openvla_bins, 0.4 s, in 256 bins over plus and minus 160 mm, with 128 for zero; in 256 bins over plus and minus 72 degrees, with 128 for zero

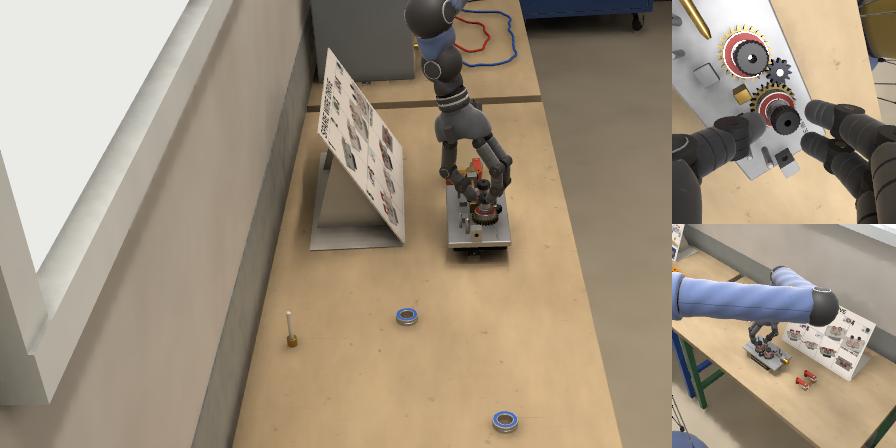R 281 -65 1978, 33 88 34, 76 -4 -64, 30, tips 0 -27 177, 15 26 178, -15 26 179. Base. Camera 1124, -8 -85 -52

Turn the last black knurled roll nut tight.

133 125 125 119 136 117 51 128 128 128 128 128 128 128 128 128 128 128 128
